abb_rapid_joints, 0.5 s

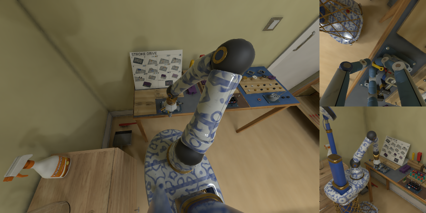R joints 45 31 43 138 -51 25 49, 375 -29 26, 4 2 -100, 99 -15 4, 14, tips 0 -14 146, 14 8 146, -14 8 146. Torso joints 528. Base. Head -14 57. Camera 7 134 728, 52 -13 -84, -25 -97 0
MoveAbsJ [45.2,30.8,43.0,137.7,-50.7,24.9,49.3], vmax, fine, tool0;
g_MoveTo 14.4;
Set_thumb [0.0,-13.8,145.8];
Set_index [13.9,7.9,146.4];
Set_middle [-13.7,7.7,146.3];
Set_torso [527.7];
Set_base [0.0,0.0,0.0];
Set_head [-14.4,57.3];

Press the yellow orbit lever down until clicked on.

MoveAbsJ [48.3,30.8,47.8,135.2,-47.0,30.3,46.0], vmax, fine, tool0;
g_MoveTo 15.9;
Set_thumb [0.0,-15.4,146.6];
Set_index [13.6,8.0,147.0];
Set_middle [-14.2,8.1,146.2];
Set_head [-14.5,57.3];
